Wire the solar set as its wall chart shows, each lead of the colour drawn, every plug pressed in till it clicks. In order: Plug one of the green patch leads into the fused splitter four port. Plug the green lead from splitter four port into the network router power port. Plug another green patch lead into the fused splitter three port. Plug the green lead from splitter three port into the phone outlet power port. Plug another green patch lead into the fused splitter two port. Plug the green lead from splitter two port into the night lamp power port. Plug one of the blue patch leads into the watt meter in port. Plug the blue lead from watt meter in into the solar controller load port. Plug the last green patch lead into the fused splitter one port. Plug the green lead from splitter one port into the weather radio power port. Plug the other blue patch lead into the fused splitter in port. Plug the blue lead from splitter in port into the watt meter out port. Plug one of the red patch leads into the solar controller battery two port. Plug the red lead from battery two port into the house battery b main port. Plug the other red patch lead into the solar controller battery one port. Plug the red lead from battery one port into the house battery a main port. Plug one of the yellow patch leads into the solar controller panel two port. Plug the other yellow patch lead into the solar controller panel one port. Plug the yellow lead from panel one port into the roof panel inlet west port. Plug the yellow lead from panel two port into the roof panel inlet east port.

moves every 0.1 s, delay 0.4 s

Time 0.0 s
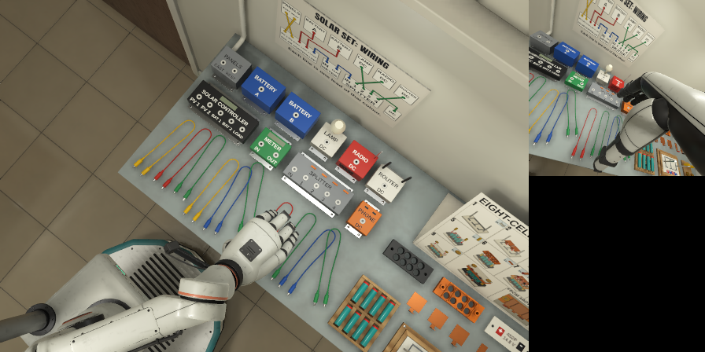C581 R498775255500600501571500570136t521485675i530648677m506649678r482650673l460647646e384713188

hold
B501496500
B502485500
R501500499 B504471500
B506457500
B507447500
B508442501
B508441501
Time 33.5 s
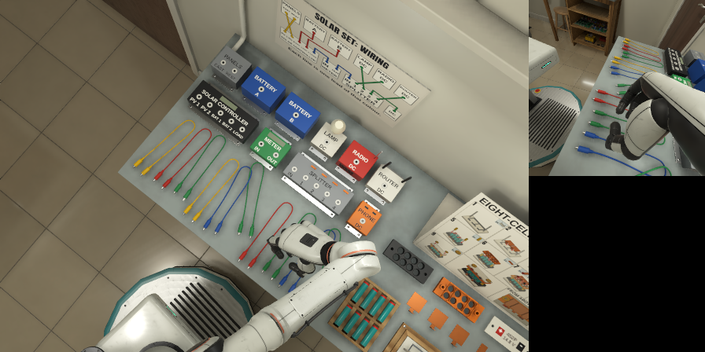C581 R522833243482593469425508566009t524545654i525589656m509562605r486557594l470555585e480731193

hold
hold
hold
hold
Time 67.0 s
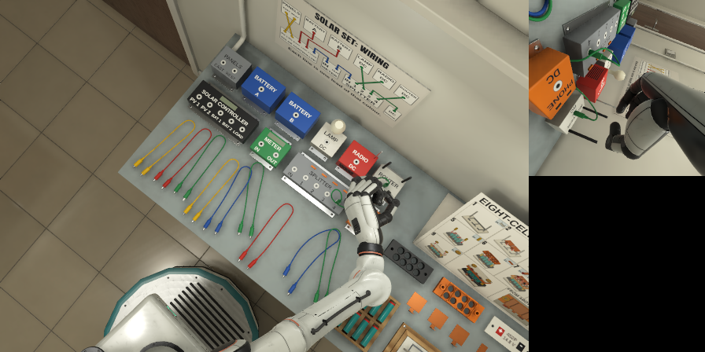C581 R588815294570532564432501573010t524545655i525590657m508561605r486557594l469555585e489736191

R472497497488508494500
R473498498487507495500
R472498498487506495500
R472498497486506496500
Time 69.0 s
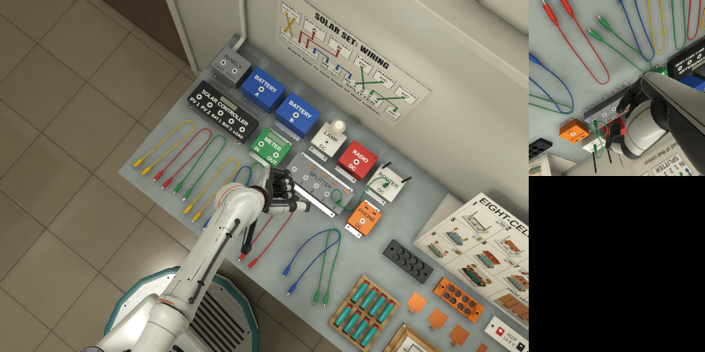C581 R531816283587549498456580541010t524545655i525590657m508561605r486557594l469555585e448717190

R484507497490501515500
R485508497491502516500
R487508497492502516500
R489509497493502517500
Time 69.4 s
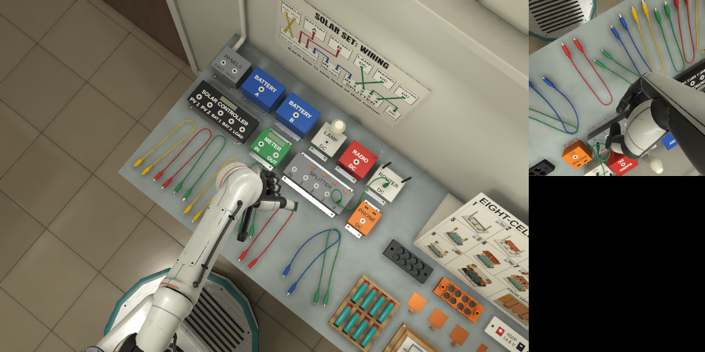C581 R521819281577563488441577525010t524545655i525590657m508561605r486557594l469555585e451720197

R490510496494502517500
R491510496494502517500
R492511497495502518500
R494513497496503518500
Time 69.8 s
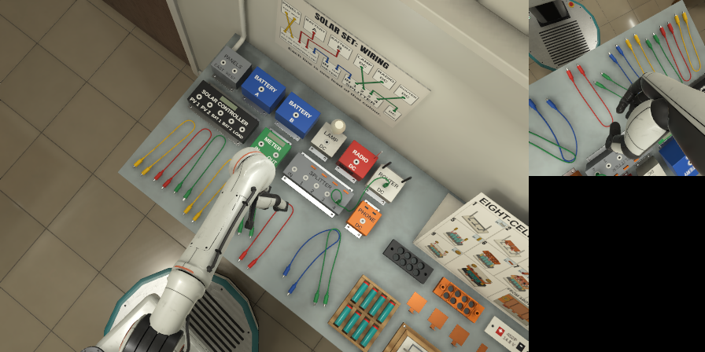C581 R512823279560577478424563515010t524545655i525590657m508561605r486557594l469555585e456725205

R496513497497504517500
R497514497497504518500
R497515497498504518500
R497516497498504517500
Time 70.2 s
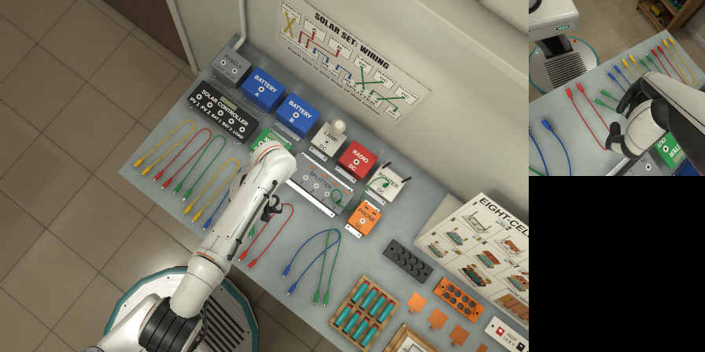C581 R506827278537588471410542511010t524545655i525590657m508561605r486557594l469555585e463732212

R497517496498504515500
R496517497498503512500
R497511498
hold
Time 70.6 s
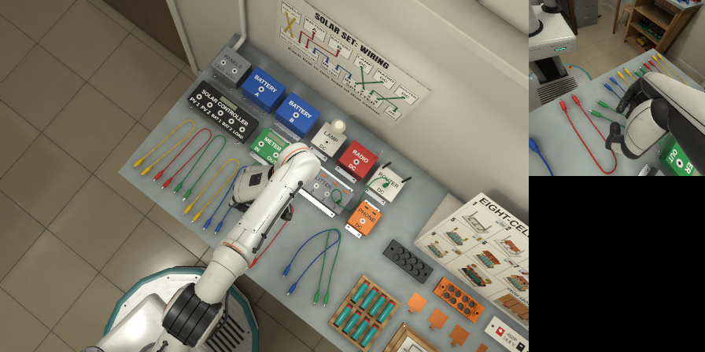C581 R502833277511593466402517514010t524545655i525590657m508561605r486557594l469555585e472741218

R500499498500500500500
hold
hold
hold
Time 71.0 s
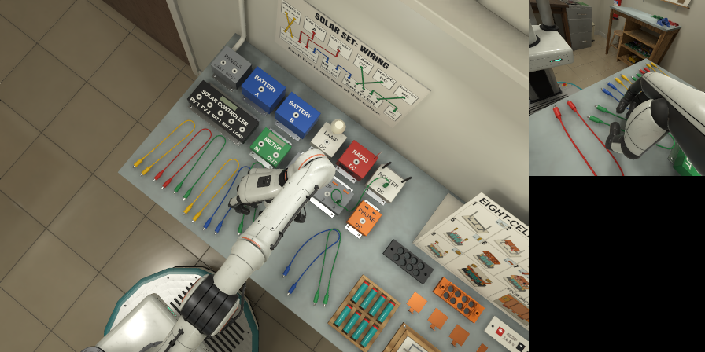C581 R499840276494593463402500518010t524545655i525590657m508561605r486557594l469555585e478749221

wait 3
R499500491
R497502483
R496502476
R495503473
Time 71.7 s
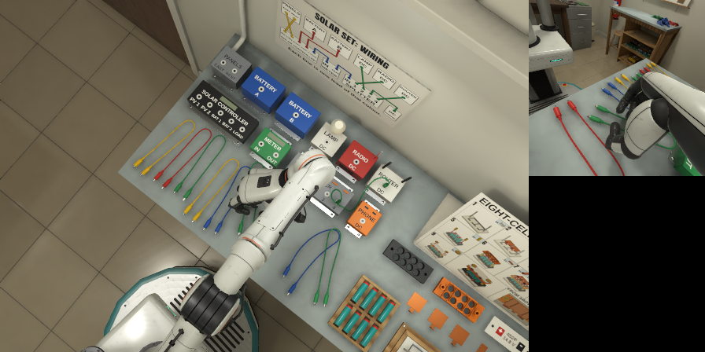C581 R499840276494593463402500518010t524545655i525590657m508561605r486557594l469555585e478749221

R495504470
R495506470
R496510476
R497513483
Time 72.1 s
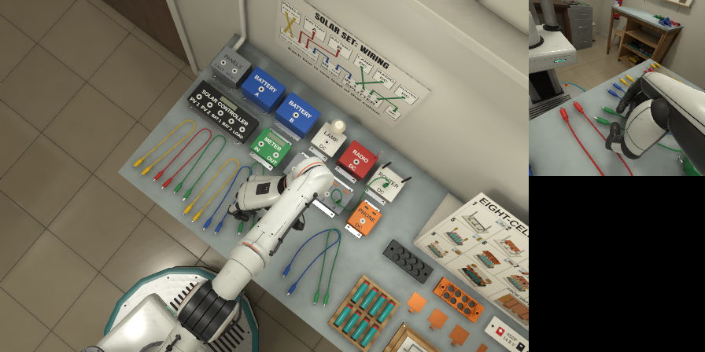C581 R498841270494593463402500518010t524545655i525590657m508561605r486557594l469555585e477744218

R498514490
R499512496
R501507504
R502502512
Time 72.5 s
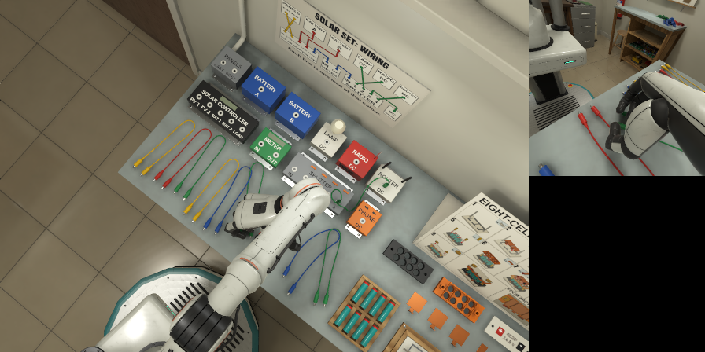C581 R497844258494593464402500518010t524545655i525590657m508561605r486557594l469555585e475738212

R503500514
R502500514
R502500514i500498500
R502500513
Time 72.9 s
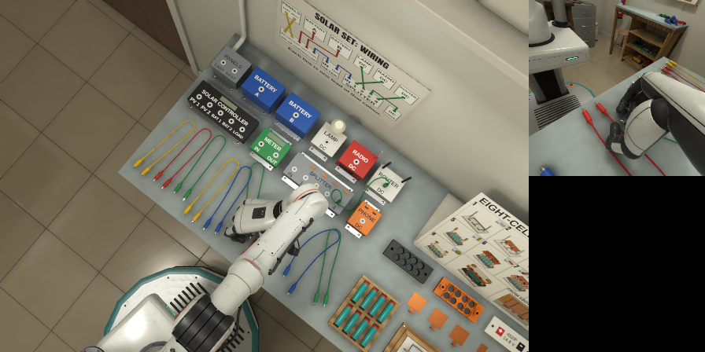C581 R496850257493593463402500518010t524545655i525590657m508561605r486557594l469555585e476739213

R502502508
R501503502
Ri500499500
hold
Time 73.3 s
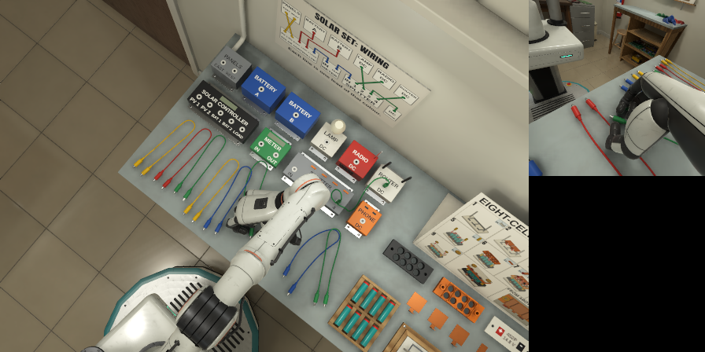C581 R497850264493593463402500518009t524545655i525590657m508561605r486557594l469555585e478743216

hold
Rt500499500
hold
hold
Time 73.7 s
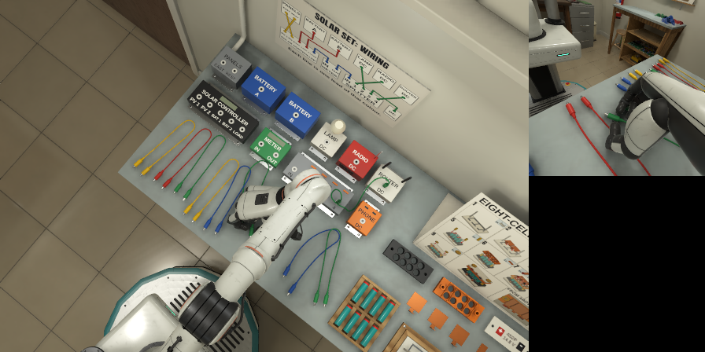C581 R498850266493593463402500518009t524545655i525588656m508561605r486557594l469555585e478745218

Rt501500500
Rt500505500i500496501
hold
Ri500495500
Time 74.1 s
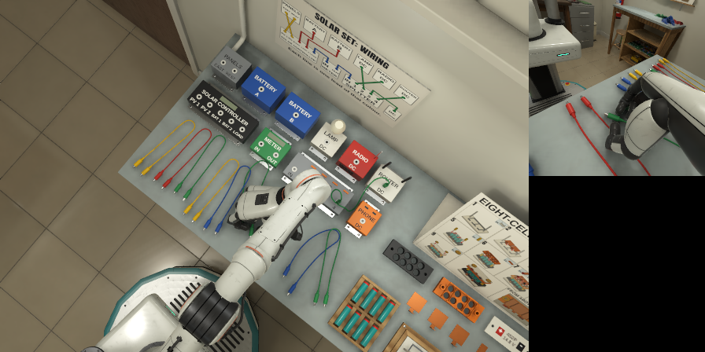C581 R498850266493593463402499517009t524545655i525588656m508561605r486557594l469555585e478745218

Rt500503500i500494500
Ri500495500
Rt500503500i501495500
Rt500504500i501494500
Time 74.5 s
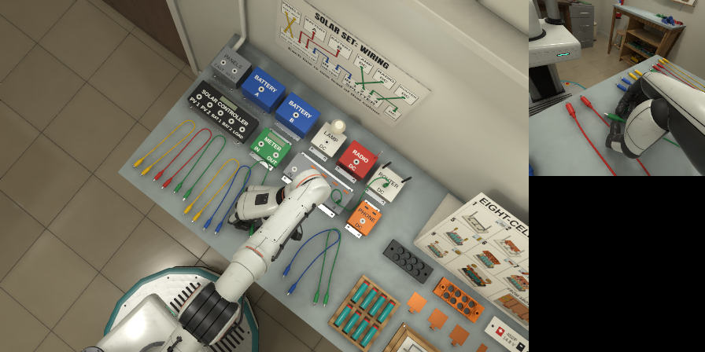C581 R498850266493593463402499517004t525548655i526586657m508561605r486557594l469555585e478745218

Ri500494500
Rt500502499i500497498
Rt500505498i501495497m500500498r500501497l501501498
Rm500500496r500501496l501501497
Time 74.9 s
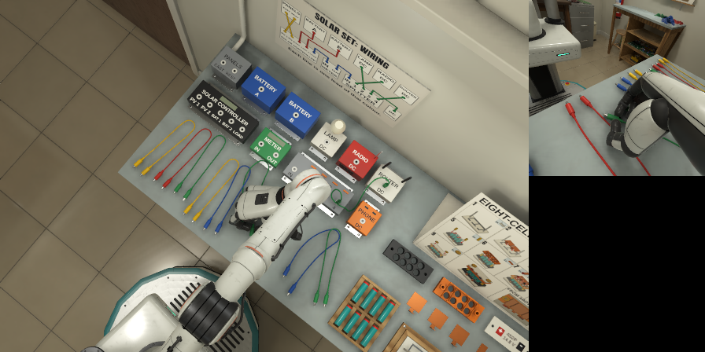C581 R498850266493593463402500518000t525551655i526581657m508561605r486557594l469555585e478745218

Rr500500496l501501497
Ri500496498m500500497r500500497l500500497
hold
R500499498
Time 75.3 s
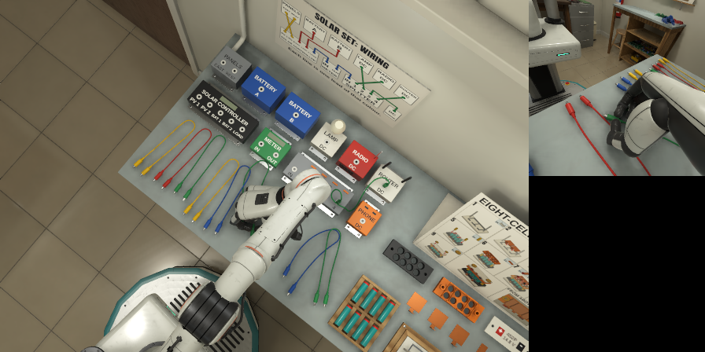C581 R498850266493593463402500518000t525552655i527578657m508561604r486557593l470555584e478745218

R500496498
R499489498501500500500
R499481499502500500500i501495498m500501498r500501499l501501499
R499472498504501499500t501505498m500501496r500501497l501501497
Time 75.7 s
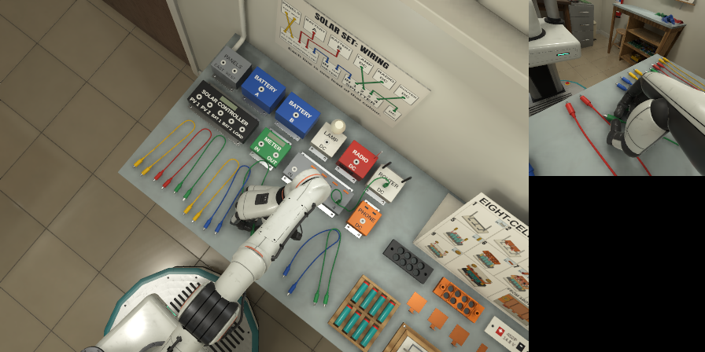C581 R498850266494593463402500518000t525552655i526578657m509562600r486557589l470556580e478745218

R498466497506504499500m500500496r500501496l501501497
R496458497508506499500m500500496r500501496l500501497
R493451497509508498500t500506497m500500496r500501496l500501497
R491447497510510497500i501494497m500500496r500501496l500501497
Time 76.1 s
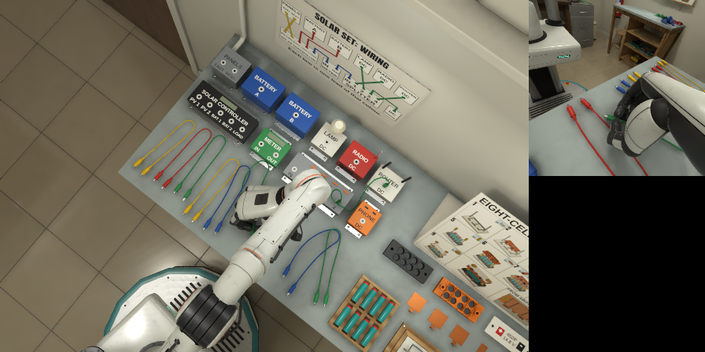C581 R498846266494593464402500518000t524552655i526577657m509562599r486558588l470556580e477743216

R491445497510511497500i500495497m500501496l500501497
R491446497510510497500i501494497r499502498
R490446497509510497500t501507496i501493496m500501498
R489446497509511496500t501508496i501492496
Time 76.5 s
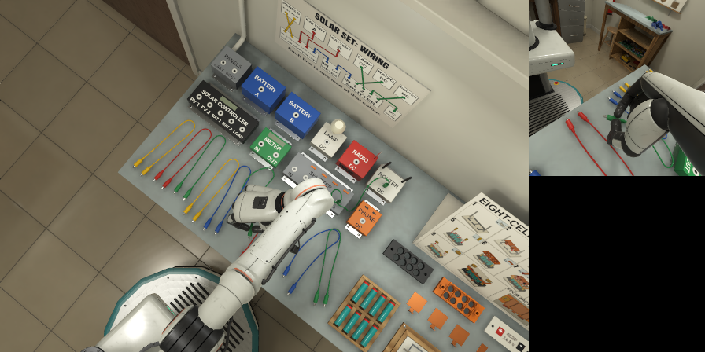C581 R496829266494597476403500526000t525552655i527577657m509562594r486559583l469558575e470731205

R489446497509511496500t501510496i502491495r500501499
R489446497509510495500t501511495i502490494
R489446498509510495500t501512495i502489494
R490446499509510495500
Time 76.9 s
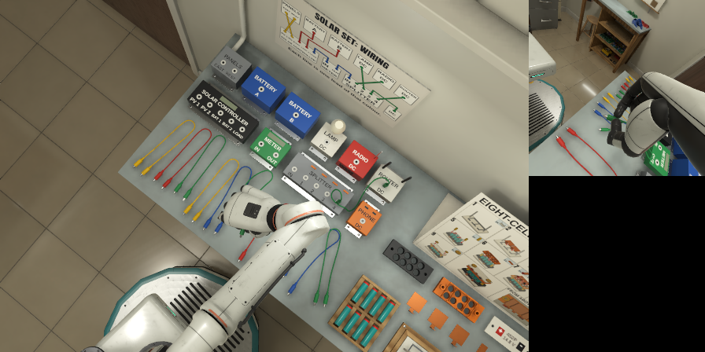C581 R492805266497600492409500541000t524552655i526577657m509563589r486560580l469559572e458719189

R490446499509510494500
R490446499508510494500
R490445499507510494500
R492446500505510495500
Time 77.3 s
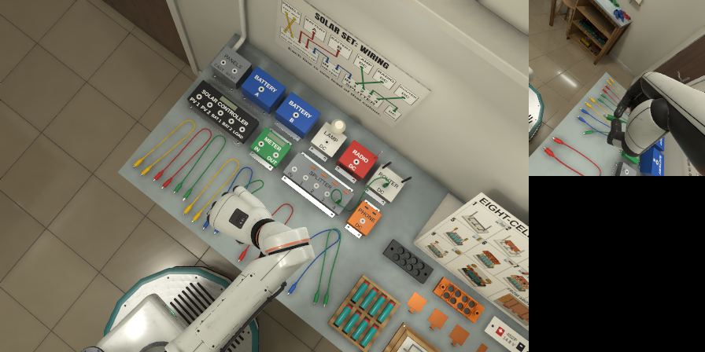C581 R488782266504600506416500555000t524553655i526577657m509564589r486561580l469559572e445713174

R494448502503510497500
R496448503502511498500
R497450503501511499500
R498455502501510500500
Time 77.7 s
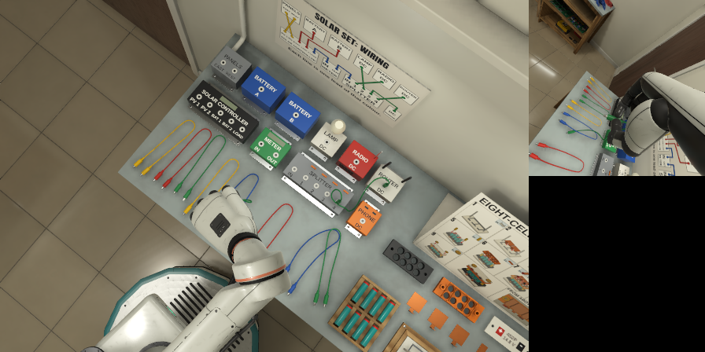C581 R484758266514598516426500567000t524553655i526577657m509564589r486561580l469559572e434712163

R498462503501510500500
R498470503500510500500
R498477503500510500500
R498484504501510499500
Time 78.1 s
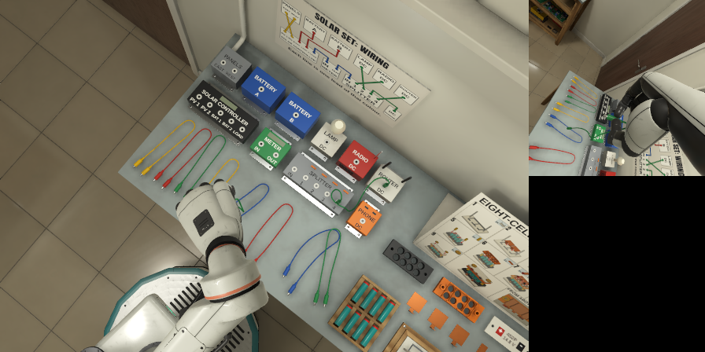C581 R482736267520597516438500578000t524553655i526577657m509564589r486561580l469559572e433712162

R497491505501511499500
R495496507501510500500t501510495i502490494
R494499509500510500500t501511494i502489493
R491500511500510499500
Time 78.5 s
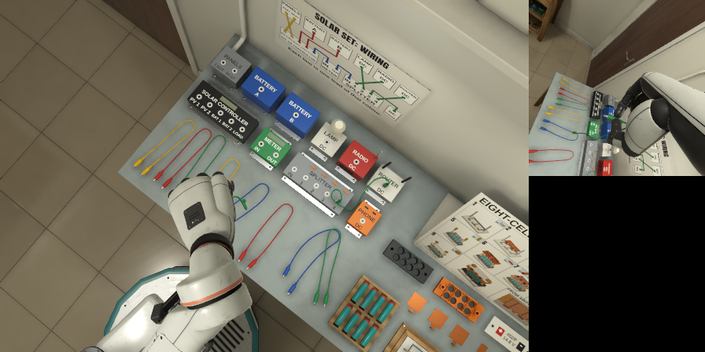C581 R481722268522597512451500587000t524553655i526577657m509564589r486561580l469559572e435712164

R489500514501510499500
R488503514501510500500
R489508515501510500500
R490514514501509499500
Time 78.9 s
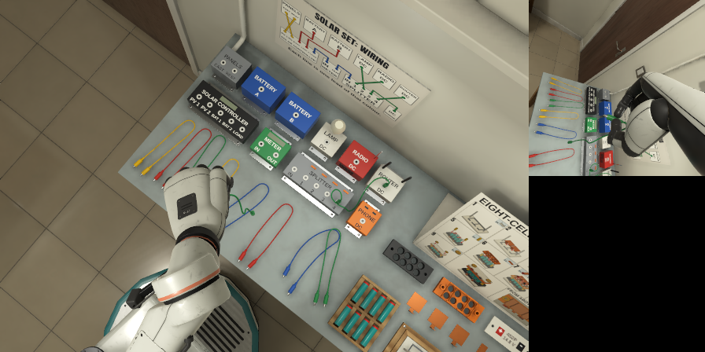C581 R479720272524597508465500594000t524553655i526577657m509564589r486561580l469559572e435712164

R492520511501508499500
R494526507501506500500
R497529504501504500500
R498530501
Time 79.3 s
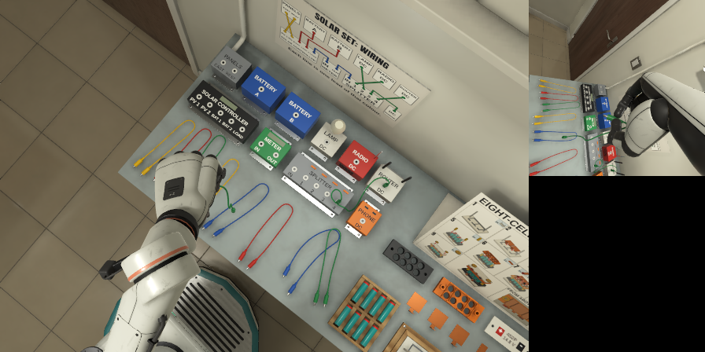C581 R474722278525597504481501598000t524553655i526577657m509564589r486561580l469559572e435712164

R499530499
R500530498
R501532498501500500500t501509495i502490494
R502532498501499498500t501511495i502489494
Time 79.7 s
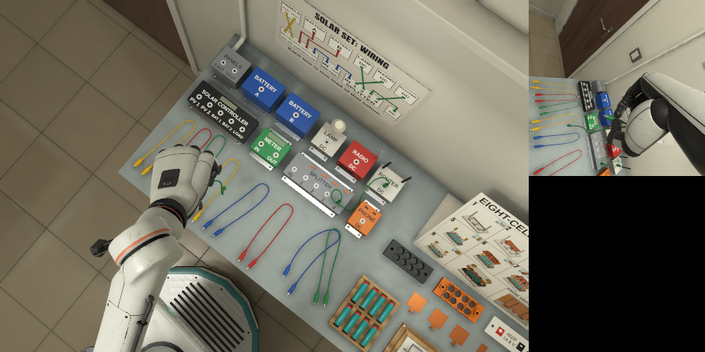C581 R472733282526597501491501600000t524553655i526577657m509564589r486561580l469559572e434712160

R503533498501497496500
R512532498502496494500
R526530499504497492500
R537526501506499490500
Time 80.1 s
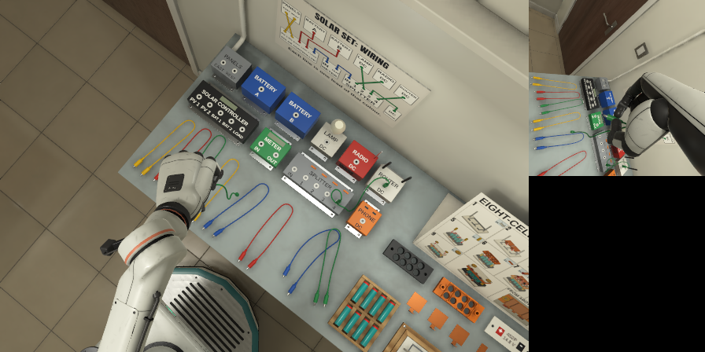C581 R472747282526597502491500600000t524553655i526577657m509564589r486561580l469559572e432713155

R542522502507500489500
R544520502507501488500
R544520501507502488500
R543521501506502488500
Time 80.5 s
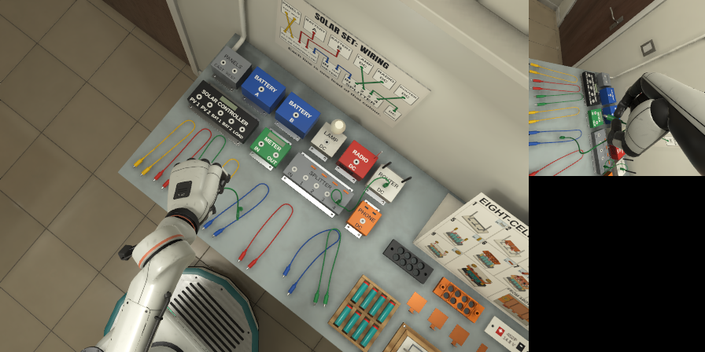C581 R478761282534594506487499599000t524553655i526577657m509564589r486561580l469559572e430713151

R543523501505501488500
R542526501504501488500
R541528501504502487500
R541529501503502487500
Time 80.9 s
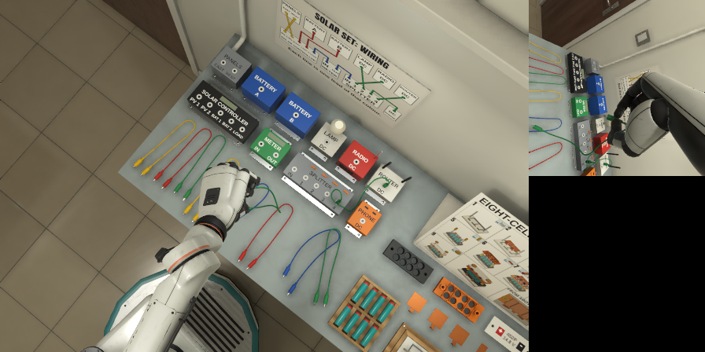C581 R497770284548586514488491599000t524553655i526577657m509564589r486561580l469559572e428714151

R540530500502502488500
R540531499501502488500
R540532499501502487500
R538532500500502487500
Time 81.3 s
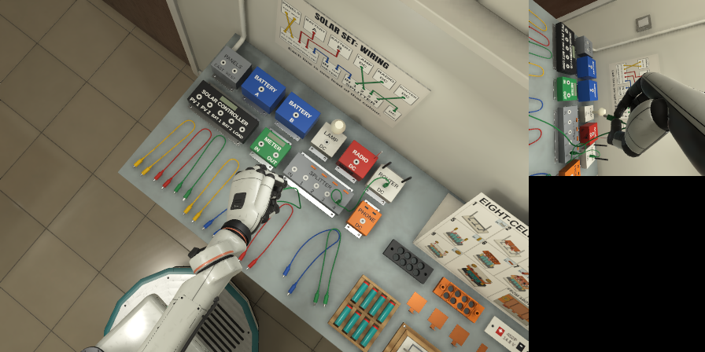C581 R515781286562576517488487598000t524553655i526577657m509564589r486561580l469559572e430713156

R539534499499502487500
R538535500499502487500
R536535501499502487500
R532537502498502487500
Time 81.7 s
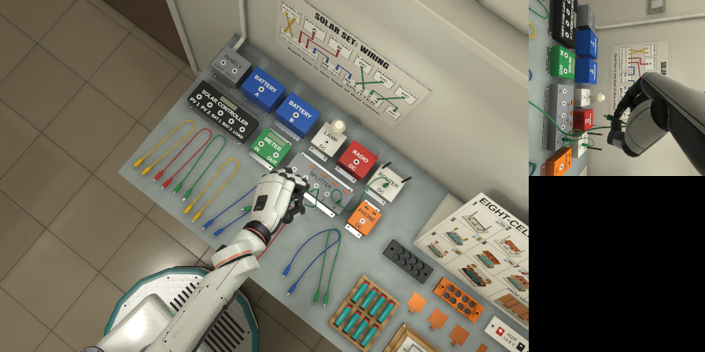C581 R533793286575565516489487599000t524553655i526577657m509564589r486561580l469559572e436712166

R528539503497501487500
R517537506497499489500
R504534508497498491500
R495528508497497494500
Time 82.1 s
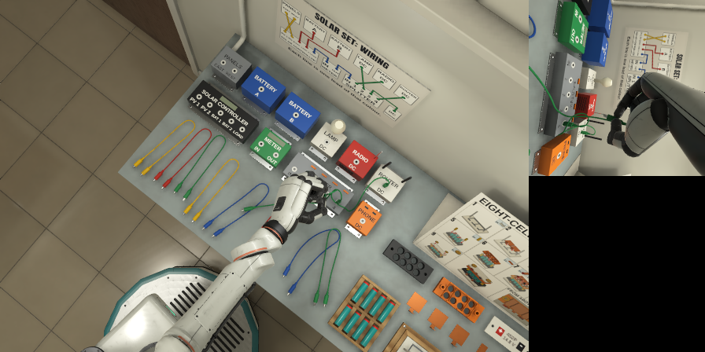C581 R550808287585551513491491599000t524553655i526577657m509564589r486561580l469559572e448715180

R492521507497497497500
R493512504
R497504502t501508496i502492495
Rt500505498i501494497
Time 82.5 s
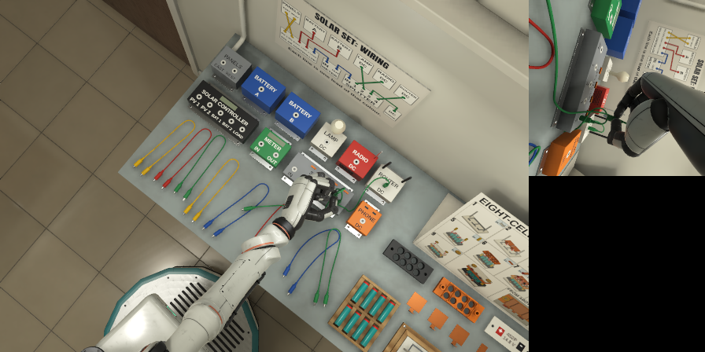C581 R558823289592537511490497599000t524553655i526577657m509564589r486561580l469559572e459721194

hold
hold
hold
hold
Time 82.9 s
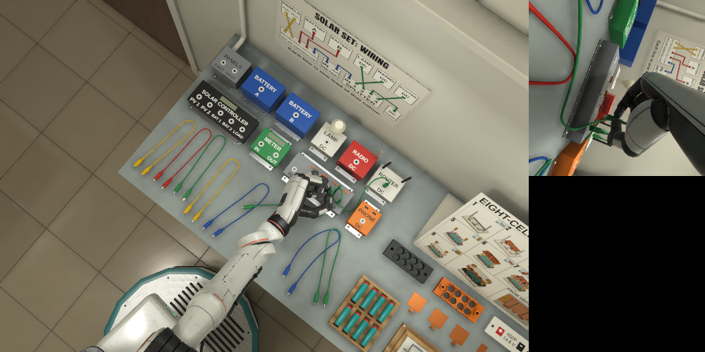C581 R555829291593535512487500599000t524553655i526577657m509564589r486561580l469559572e461723198

hold
R499504499502500502500
R498509499504500504500
R499509499
R499505499501500501500t501506497
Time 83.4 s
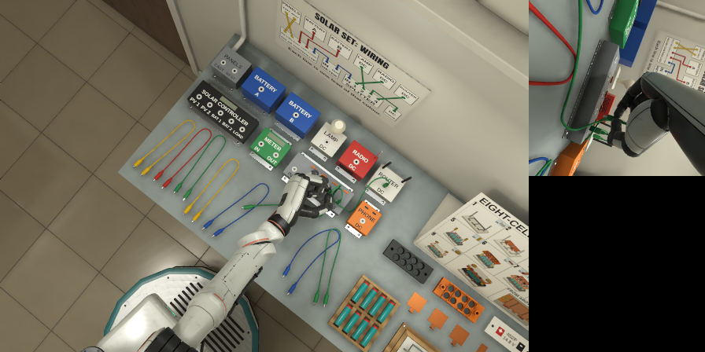C581 R555829292593535512487500599000t524552655i526577657m509564589r486561580l469559572e461723198

R499503499t501505498
R499503499
R500503499
R500503499
